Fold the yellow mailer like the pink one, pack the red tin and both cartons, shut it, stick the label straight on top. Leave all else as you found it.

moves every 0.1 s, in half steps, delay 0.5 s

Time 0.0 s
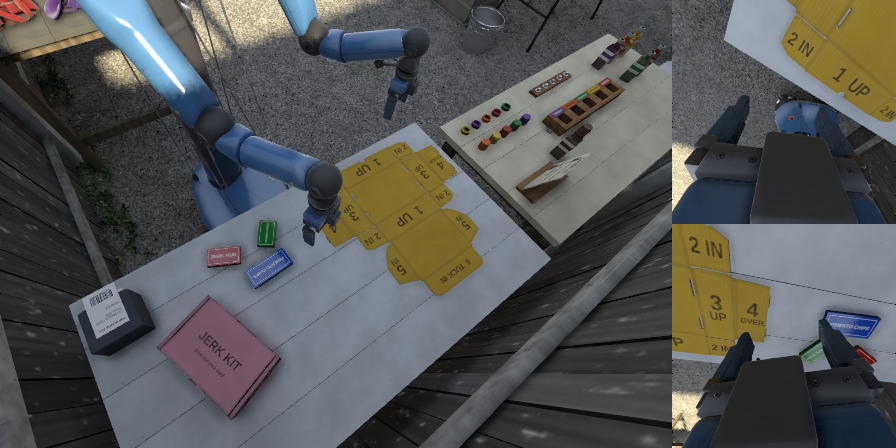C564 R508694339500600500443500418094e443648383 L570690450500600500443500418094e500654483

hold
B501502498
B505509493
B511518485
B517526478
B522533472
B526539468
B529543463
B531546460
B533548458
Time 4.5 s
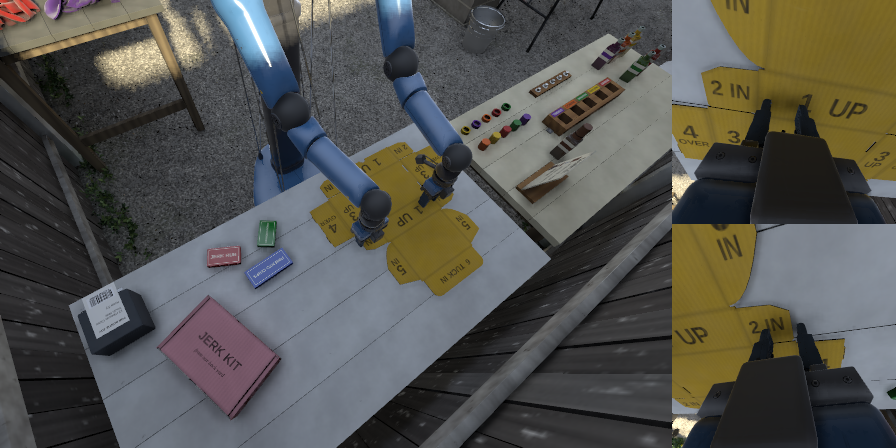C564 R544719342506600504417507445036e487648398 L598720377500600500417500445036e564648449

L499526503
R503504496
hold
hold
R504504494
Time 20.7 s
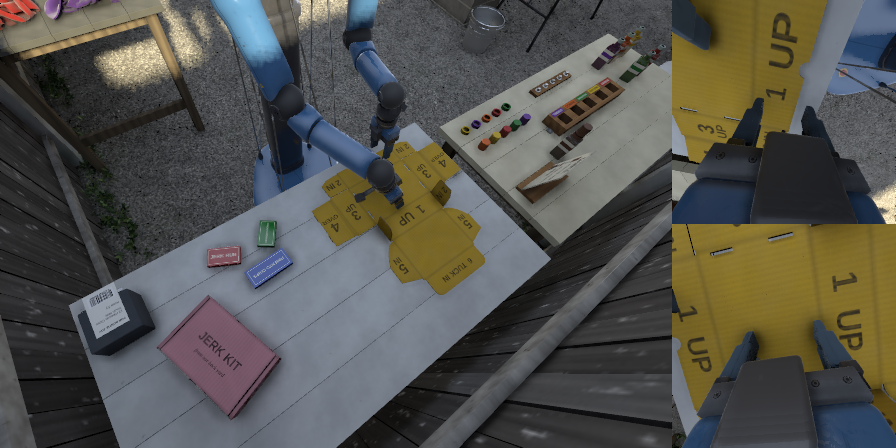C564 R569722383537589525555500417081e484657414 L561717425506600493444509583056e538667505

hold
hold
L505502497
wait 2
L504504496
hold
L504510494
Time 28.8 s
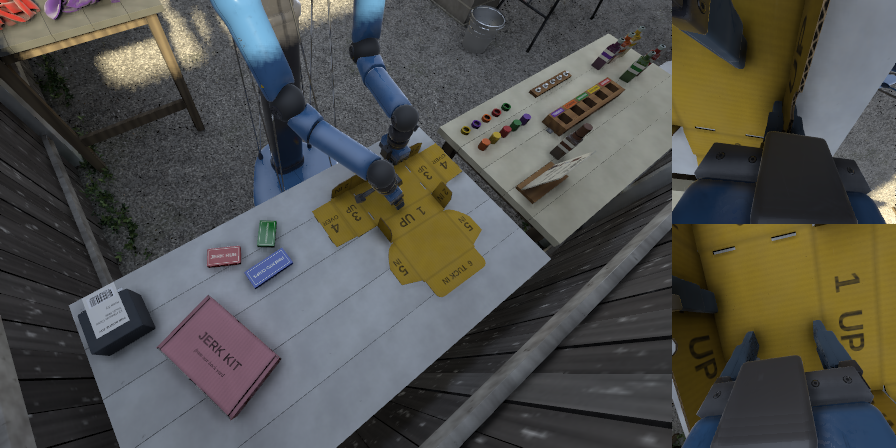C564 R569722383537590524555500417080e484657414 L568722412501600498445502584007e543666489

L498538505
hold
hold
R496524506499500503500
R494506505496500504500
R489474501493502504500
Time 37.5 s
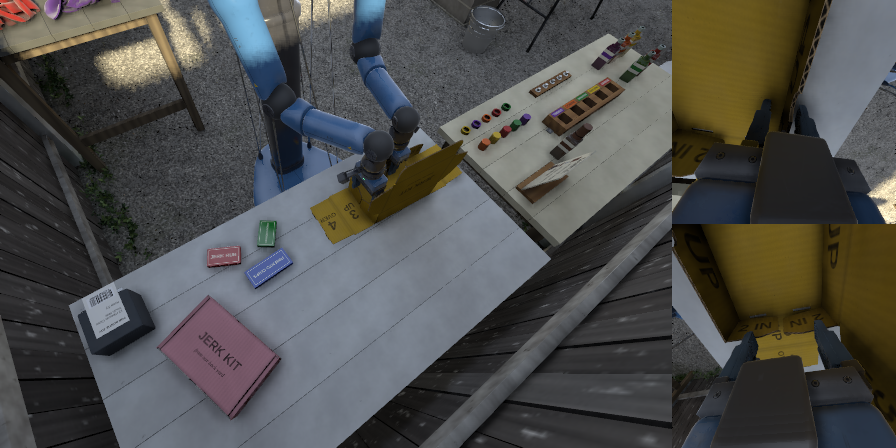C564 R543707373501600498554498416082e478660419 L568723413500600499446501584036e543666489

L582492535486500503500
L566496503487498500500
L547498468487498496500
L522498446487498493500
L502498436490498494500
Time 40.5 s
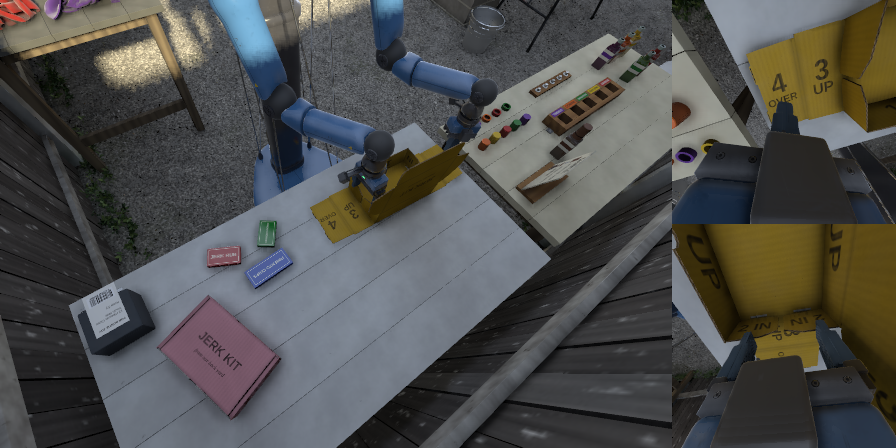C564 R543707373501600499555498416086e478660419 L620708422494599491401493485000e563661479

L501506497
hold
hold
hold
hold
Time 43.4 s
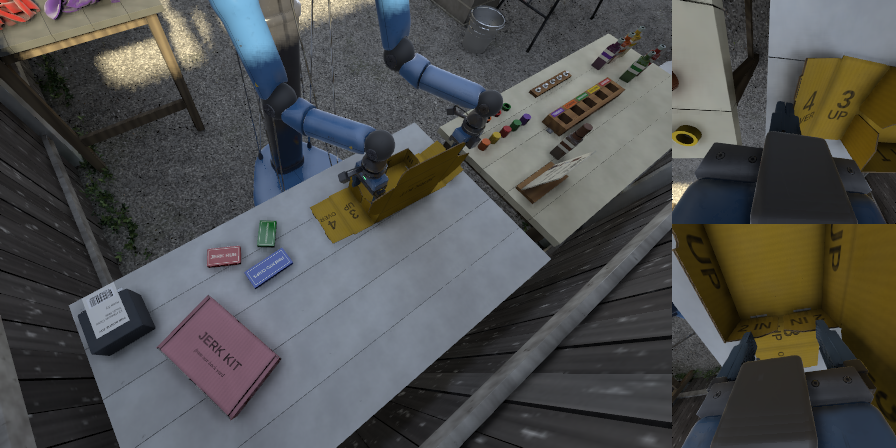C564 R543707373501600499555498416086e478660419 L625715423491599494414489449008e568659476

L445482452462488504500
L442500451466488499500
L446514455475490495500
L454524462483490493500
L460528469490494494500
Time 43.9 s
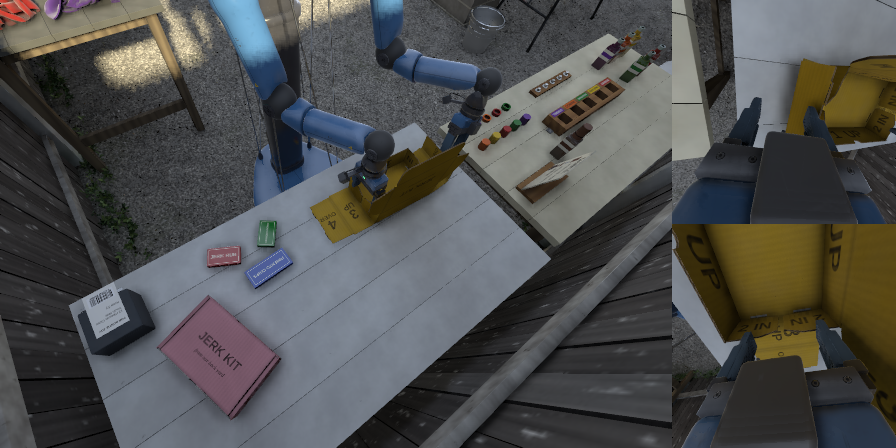C564 R543707373501600499555498416086e478660419 L615701416486593465418469451062e561663483

L464526473
L470520479502500499500
L476514483504500498460
L487510488502502499460
L497506495500502500460
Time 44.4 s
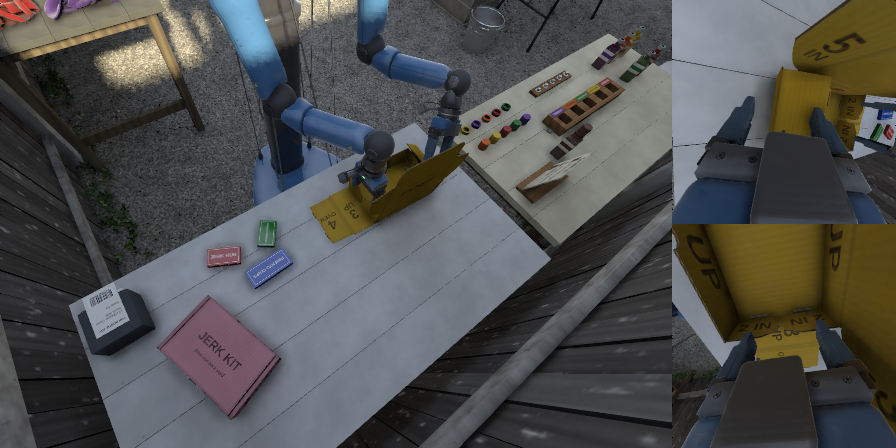C564 R543707373501600499555498416086e478660419 L600700404493579440422458454080e547666493

hold
hold
L501502497502500499471
hold
hold
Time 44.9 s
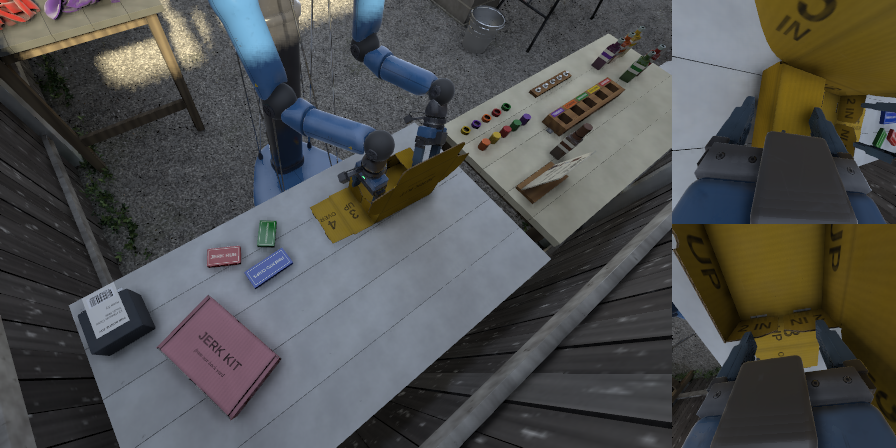C564 R543707373501600499555498416086e478660419 L593704400495579439421459454080e543667495

L500504496
L497514495504500496500
L497524495507500487500
L496536493513500480500
L494546492517500476500
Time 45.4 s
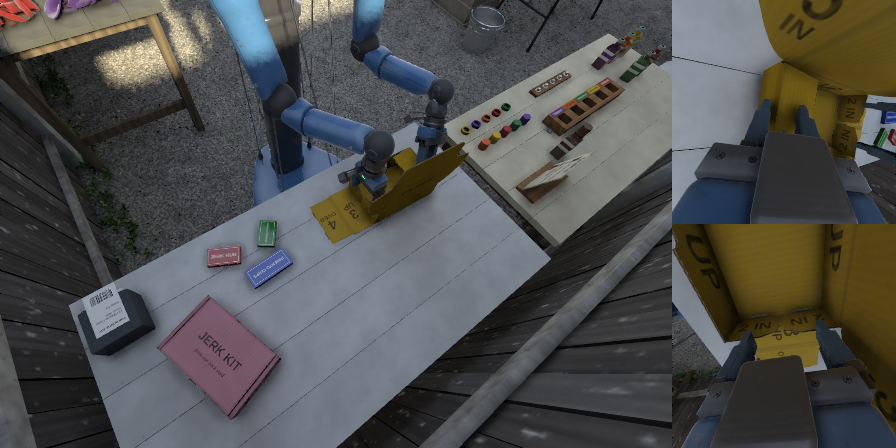C564 R543707373501600499555498416086e478660419 L593705400496579439421460454037e543667495

L495548494520502472500
L495546494520502472500
L497544495515500477500
R492538506502500504497 L503540496512500483477
L510532502507500492500
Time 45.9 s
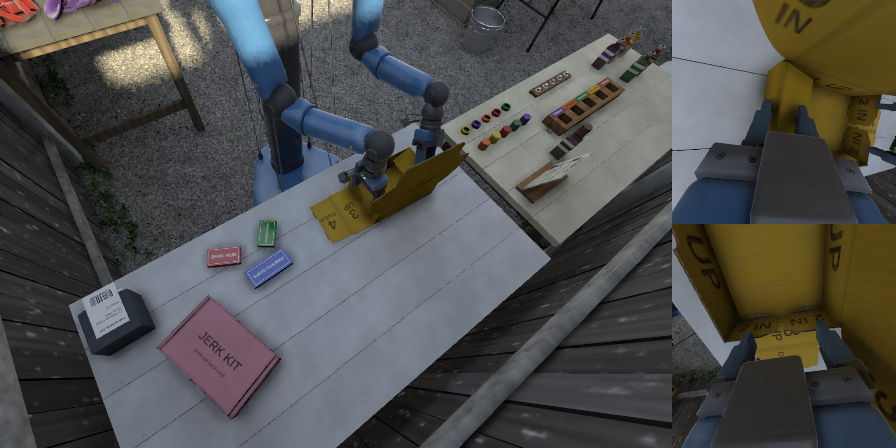C564 R543707373501600499555498416086e478660419 L593708400504582443418470451036e542667496

L517522507504500498463
R490538507 L514514506
hold
R490538507 L507504501
L501506497500500500492
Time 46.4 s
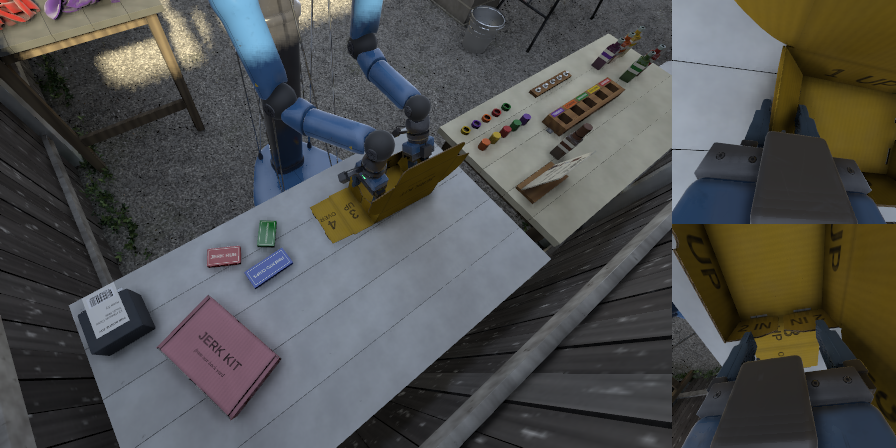C564 R543707373501600499555498416086e478660419 L593717400525586456414499449036e541667496

L501512497502500499493
L501520497
L501530497
R493538508504500503500 L499542498
L499550498503500501504
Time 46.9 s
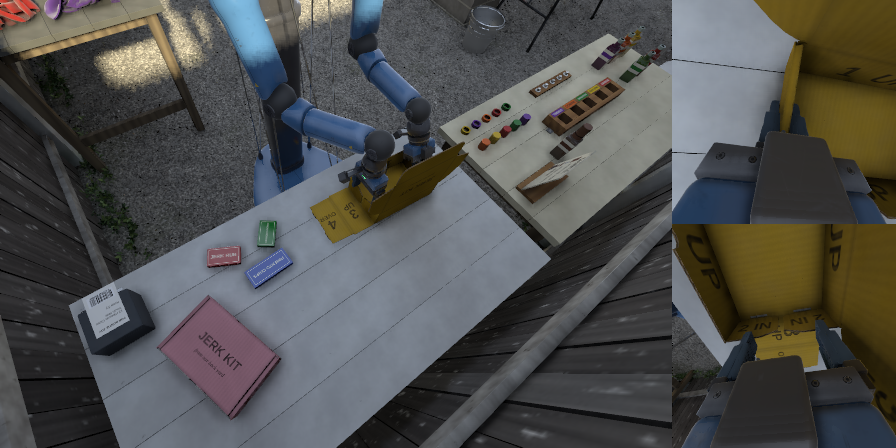C564 R543707373501600499555498416086e478660419 L595719401525586456414500449014e541667496

L499556498
L498554496
R494538505502500504503
hold
hold
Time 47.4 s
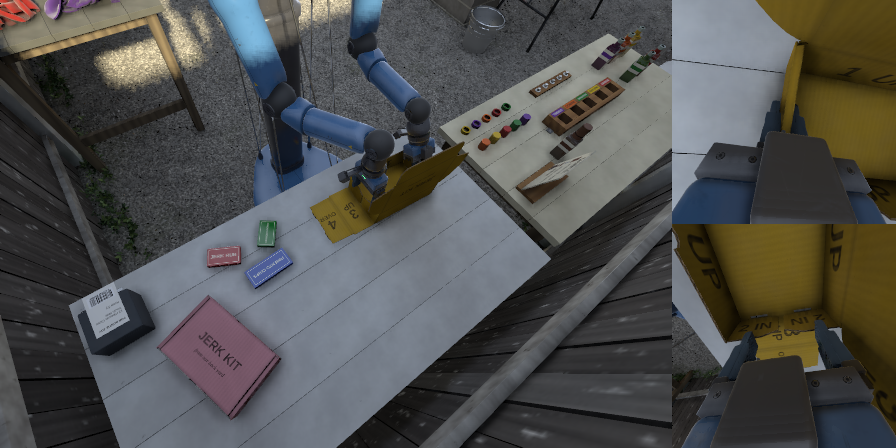C564 R543707374502600499555498416083e478660419 L595720401526586456414500449014e541667495

hold
hold
hold
R494524505501500502460
R493510504501502502460 L500544496
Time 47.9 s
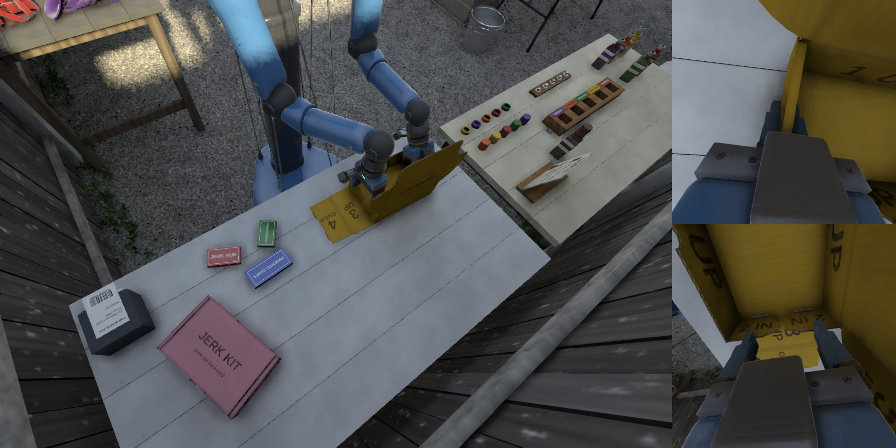C564 R543707374501600499555499416081e478660419 L595721401526587457414500449013e542667495

R493488490501512497460 L500534496
R494468474503524492460 L502522495
R494470456504536487460 L510512479
R491490446504548482460 L522504460
R487502442504554482460 L531502446
R481506445506554486460 L531502446
R473510451505556493465 L524506459496500502500
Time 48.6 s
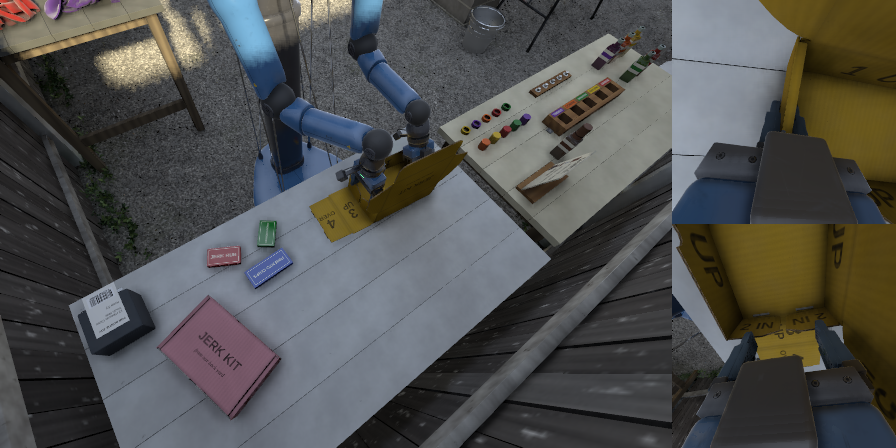C564 R541704373503600500549499413075e477661419 L595721401525587457413500450013e541667495

R465514457506556499500 L517510476494500505500
R461520462508556503500 L510516488492498506500
R459524462508556507500 L504522496492498506500
R460524464509556509500
R460526464509554509500
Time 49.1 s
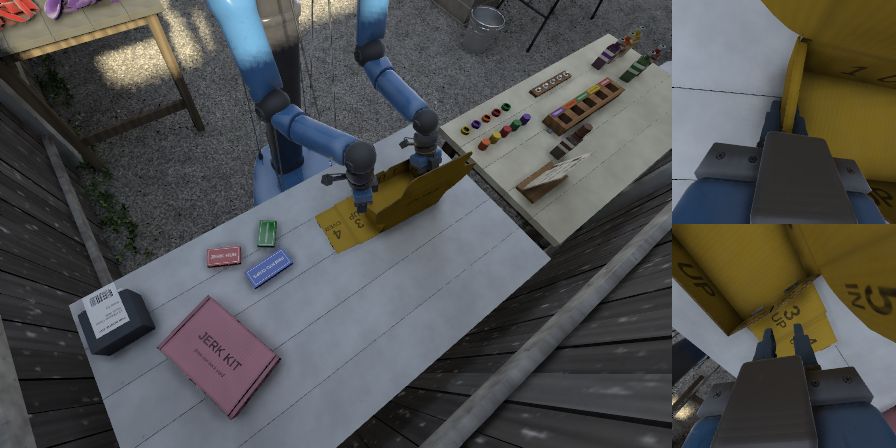C564 R538702360517599501509499400021e473661415 L600721391525587458414500450013e547666486

R457526463509554509500 L503524496496500500500
R457524463509556509500
R462528465508552507500
R467534470508546507500
R479546479505530506500
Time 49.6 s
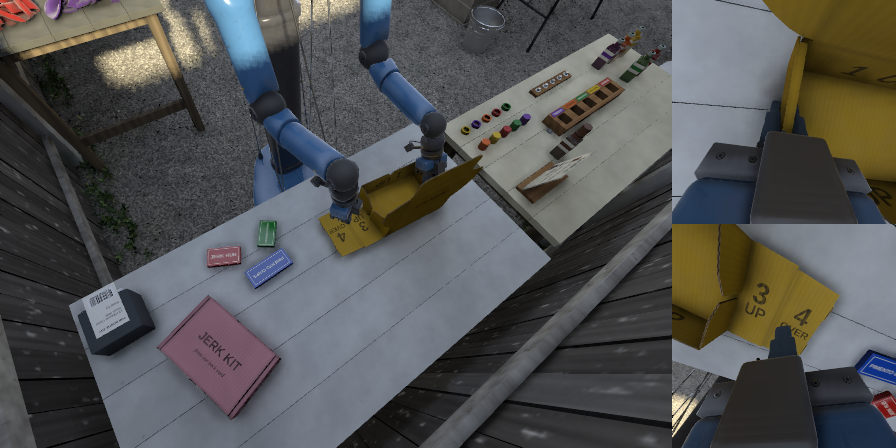C564 R527706350514599500456506411000e471660412 L602721388520587455414494450013e550665482

R495554489502514504500
R502548495
R505534497
R513520503500500500500
R521506507
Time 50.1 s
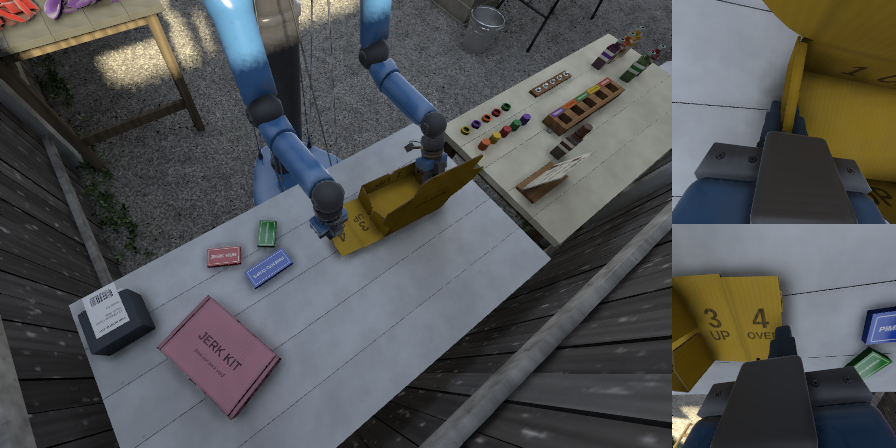C564 R515713341507600503418508444000e469659407 L602721388520587455414493450013e550665482

R522492509502500499500
R522480509503500496540
R525470510504498494540 L501524497496500497500
R529460513504498491540 L500524496498500496500
R529454513503500487540 L500524496498500496500
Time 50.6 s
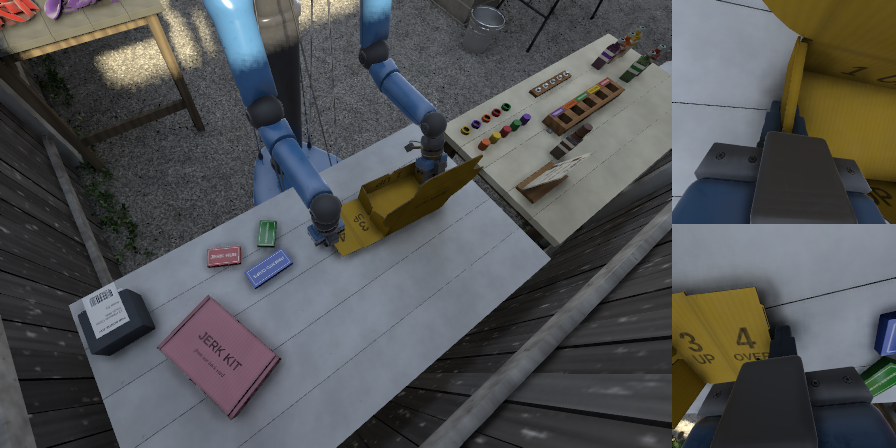C564 R514723341506600503414507449000e470658406 L602721388520587455414493450013e550665482

R530452512500502482540 L501524497498500496500
R538448513495504471540 L501524497498500496500
R546444515488506463535 L501524497498500496500
R556450519485508461500 L502524499
R567462522485510461524
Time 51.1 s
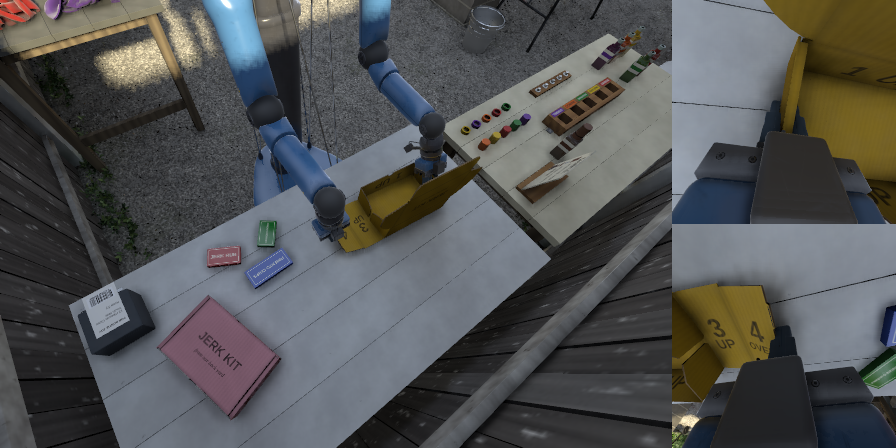C564 R518716343510599505414511450000e470659407 L603721388523587457414497449013e549665482

R573478526485512465500
R574496528483512470500
R567514527480512479500
R558526522482510487500
R551530521
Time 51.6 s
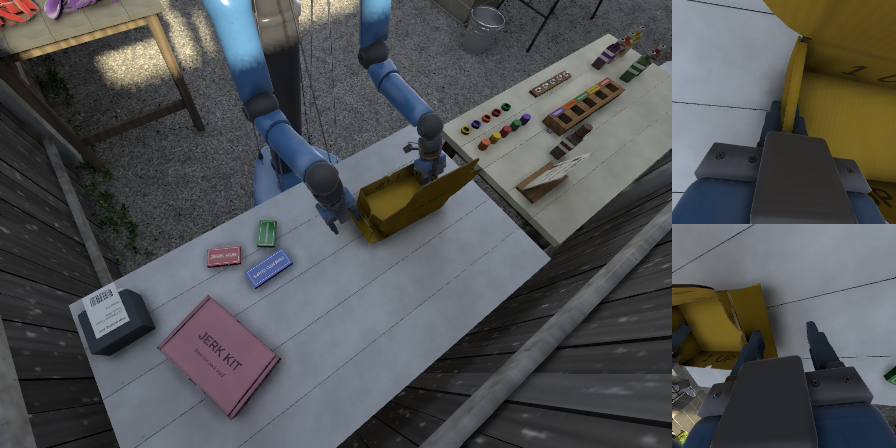C564 R529701347537593496418531452062e465662415 L603721388525587458414500449013e549665482

R544528521496500502500
R535524516
R529518513499500503460
R519510506499500503460
R509506500501500502460
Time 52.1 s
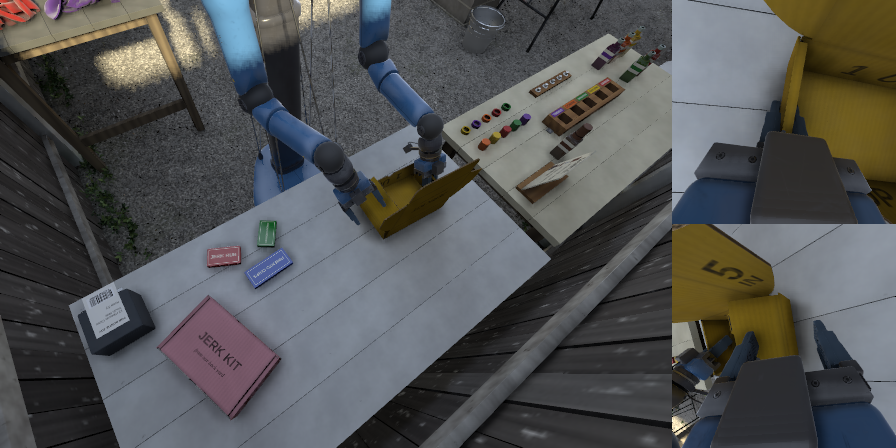C564 R548701356557578476422543454081e461666428 L603721388525587458414500449013e549665482

R503504496501500502460
hold
R503504496
hold
hold
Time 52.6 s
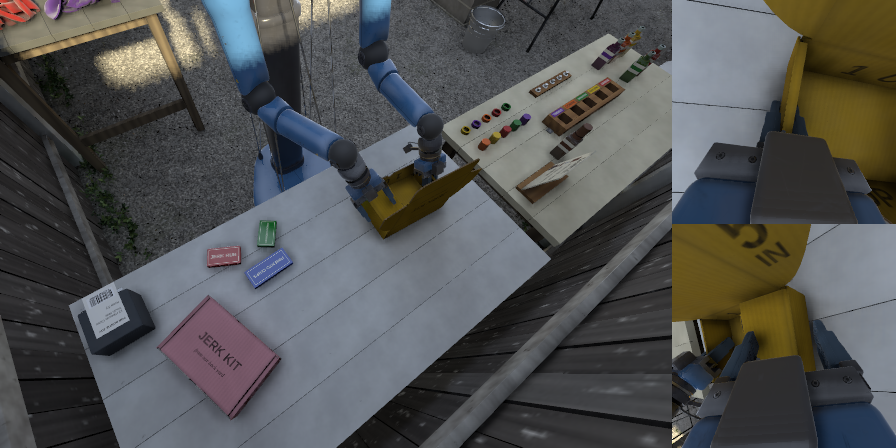C564 R555704360556579474421541454075e463665428 L603721388525587458414500449013e549665482

R506506499
R506514499496500506500
R506526499494500514500
R507542501490498521500
R509550500487498527500
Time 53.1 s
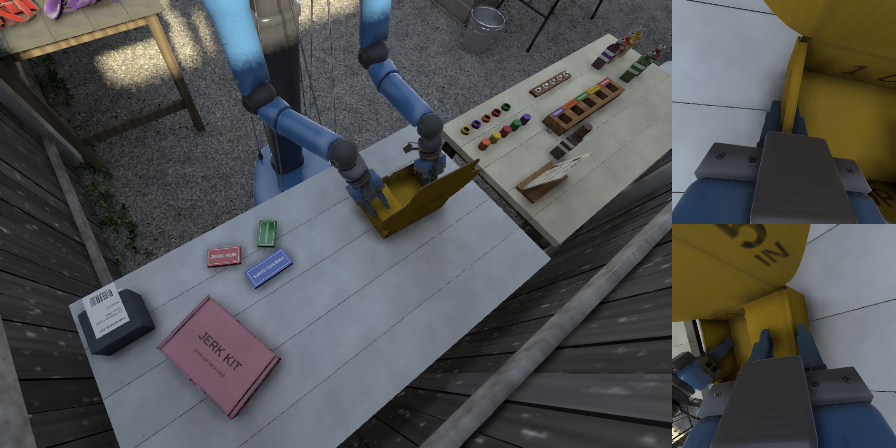C564 R554705359556579474421541454036e463665427 L603721388525587458414500449013e549665482

R509546500484500530500
R507544501485500532500
R506548499487500527500
R503544496490500521490
R494534492496500511490
